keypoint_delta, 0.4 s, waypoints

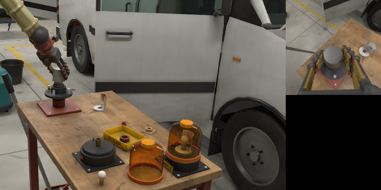R -362 546 1697, 17 77 62, 96 -1 -26, 55. Camera 723, 2 35 94, 100 -7 0

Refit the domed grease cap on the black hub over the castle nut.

R501516505522505486475505500
